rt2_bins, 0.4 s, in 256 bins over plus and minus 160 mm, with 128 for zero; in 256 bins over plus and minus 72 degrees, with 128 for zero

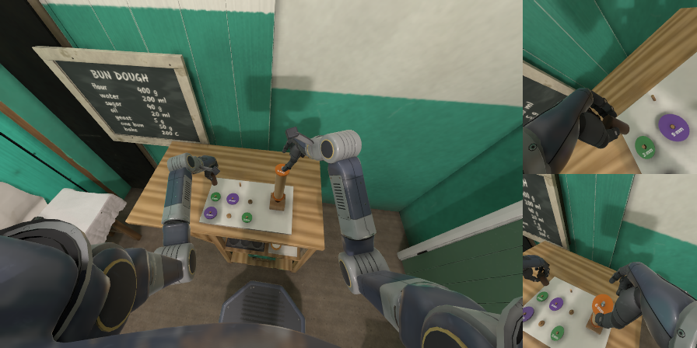R 530 -11 346, -4 42 -90, 100 8 0, 44, tips 15 6 124, 15 87 126, 6 44 74, -10 41 66, -21 39 59. L 566 298 142, 0 0 -100, -99 11 0, 19, tips 15 -28 124, 22 -60 126, 3 -63 126, -12 -54 122, -27 -56 109. Base. Head 8 54. Camera 106 11 833, 58 8 -81, 14 -99 0

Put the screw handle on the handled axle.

0 128 128 130 128 128 128 137 128 128 128 128 128 128 128 128 128 128 128 128 128 128 128 128 128 130 128 128 128 245 128 127 128 128 129 128 128 128 128 128 128 128 128 128 128 128 128 128 128 128
